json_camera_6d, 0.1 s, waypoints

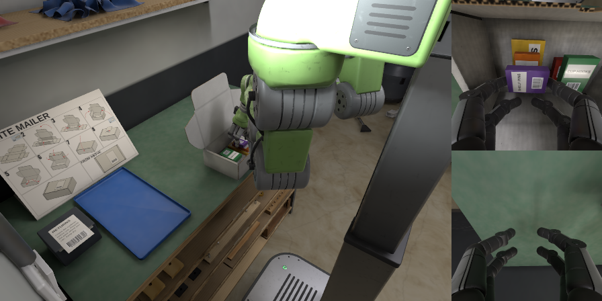R 181 -274 1300, -30 57 77, -60 52 -61, 35, tips 18 -26 147, 18 25 146, -18 25 146, -18 -25 146. L 55 -54 1138, -17 68 71, -58 52 -63, 59, tips 18 38 147, 18 -37 147, -18 -16 143, -18 15 143. Base. Camera 727, -4 -78 -62
{"right": {"position": [0.181, -0.274, 1.300], "rotation": [0.745, 0.640, -0.188, -0.598, 0.515, -0.614], "gripper": 0.035, "thumb": [0.018, -0.026, 0.147], "index": [0.018, 0.025, 0.146], "middle": [-0.018, 0.025, 0.146], "ring": [-0.018, -0.025, 0.146]}, "left": {"position": [0.055, -0.054, 1.138], "rotation": [0.798, 0.519, -0.308, -0.580, 0.517, -0.630], "gripper": 0.059, "thumb": [0.018, 0.038, 0.147], "index": [0.018, -0.037, 0.147], "middle": [-0.018, -0.016, 0.143], "ring": [-0.018, 0.015, 0.143]}, "base": [0.000, 0.000, 0.000]}

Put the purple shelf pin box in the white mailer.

{"right": {"position": [0.181, -0.274, 1.300], "rotation": [0.745, 0.641, -0.187, -0.598, 0.515, -0.615], "gripper": 0.035, "thumb": [0.018, -0.026, 0.147], "index": [0.018, 0.025, 0.146], "middle": [-0.018, 0.025, 0.146], "ring": [-0.018, -0.025, 0.146]}, "left": {"position": [0.055, -0.054, 1.138], "rotation": [0.796, 0.520, -0.309, -0.582, 0.520, -0.625], "gripper": 0.061, "thumb": [0.018, 0.038, 0.147], "index": [0.018, -0.039, 0.147], "middle": [-0.018, -0.018, 0.144], "ring": [-0.018, 0.019, 0.144]}, "base": [0.000, 0.000, 0.000]}
